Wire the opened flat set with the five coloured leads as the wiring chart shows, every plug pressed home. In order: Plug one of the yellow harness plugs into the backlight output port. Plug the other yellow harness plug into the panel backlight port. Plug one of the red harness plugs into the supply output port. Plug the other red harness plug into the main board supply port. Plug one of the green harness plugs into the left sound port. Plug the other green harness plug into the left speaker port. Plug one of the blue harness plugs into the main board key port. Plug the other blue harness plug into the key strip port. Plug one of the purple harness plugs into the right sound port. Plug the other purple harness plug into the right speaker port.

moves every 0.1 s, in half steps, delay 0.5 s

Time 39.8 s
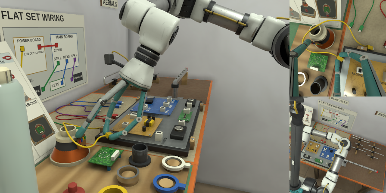C516 R476566389455589490552535578067t500403699i511504700m489504701e535477478

R502482500496498501500
R501466502491494502500
R506452510479488503500
R508452517468480502500
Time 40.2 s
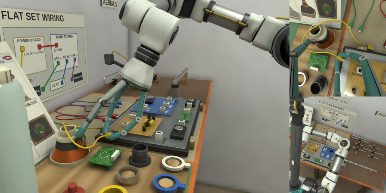C516 R476566389455589490552535578066t500403699i510504700m489504701e535477478

R512458526460474504500
R515468531456472503500e562584636
R518474536453470505500e570596630
R520480536453470504500e574614622
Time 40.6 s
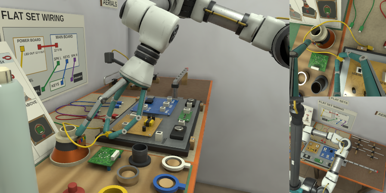C516 R476564389455588488551537578066t500403699i510504700m489504701e536477480

R519486538453470506500e579630611
R519490538453472506500
R518494542453472506500
R520498542452472508500
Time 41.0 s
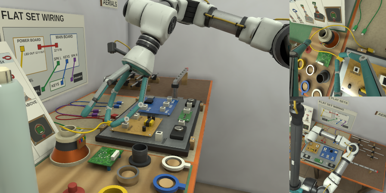C516 R478557391456583466541552575066t500403699i509504700m489504701e543484497

R518510542455474507500
R517520537459478508500
R514518526470484505500
hold
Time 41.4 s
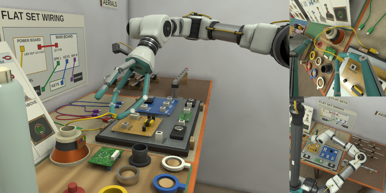C516 R481554395462571440528570565066t500403699i509504700m489504701e555502515

hold
R502500499
hold
hold
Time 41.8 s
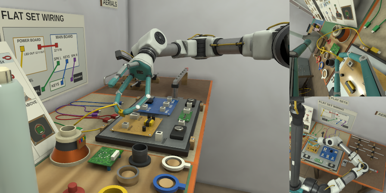C516 R485553401470553420517585550066t500403699i509505700m489504701e567524523

hold
hold
hold
hold
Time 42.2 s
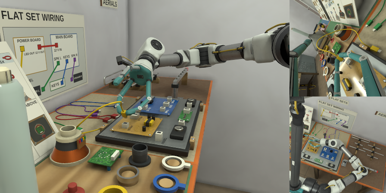C516 R486555402473546415514589544066t500403699i509505700m489504701e570531524

hold
hold
hold
hold
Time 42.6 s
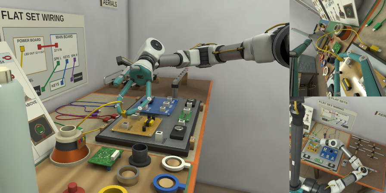C516 R486555403473546415514589544066t500403699i509505700m489504701e570532524

hold
hold
hold
hold
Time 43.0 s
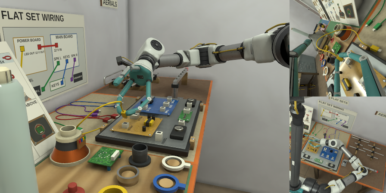C516 R486555403473546415514589544066t500403699i509505700m489504701e570532524

hold
hold
hold
hold
